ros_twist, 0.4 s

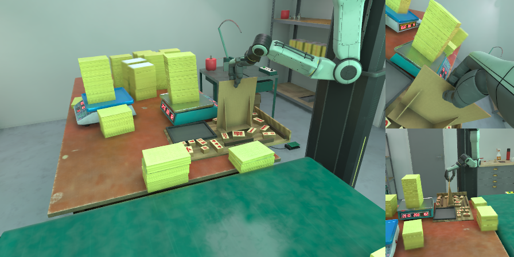R 253 -346 1050, -4 -20 -98, -18 -96 20, 0, tips 19 45 148, 27 63 150, 5 63 148, -16 60 145. Base. Camera 1106 619 1439, -47 -76 -44, -84 55 -4

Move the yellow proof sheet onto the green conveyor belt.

twist: {linear: {x: 0.108, y: 0.091, z: 0.079}, angular: {x: -0.01, y: -0.01, z: 0.27}}
gripper: {position: 0.000}
thumb: {thumb_x: 0.000, thumb_y: 0.000, thumb_z: 0.000}
index: {index_x: 0.000, index_y: 0.000, index_z: 0.000}
middle: {middle_x: 0.000, middle_y: 0.000, middle_z: 0.000}
ring: {ring_x: 0.000, ring_y: 0.000, ring_z: 0.000}
cmd_vel: {linear: {x: 0.000, y: 0.000}, angular: {z: 0.000}}
